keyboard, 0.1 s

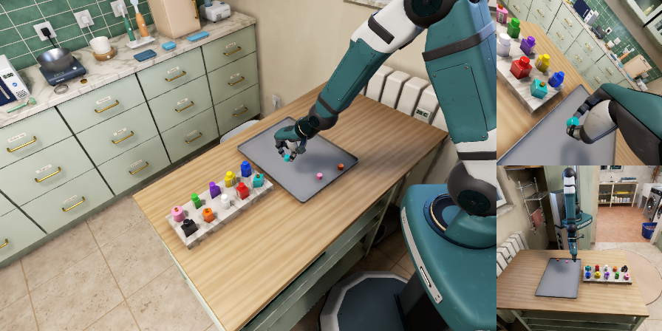R 66 675 691, 3 100 3, -72 0 69, 7, tips 15 30 124, 16 59 125, 7 44 64. Base. Camera 1550, -6 72 70, 100 9 0

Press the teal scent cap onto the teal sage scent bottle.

> a17 f1 s7 q2 x7
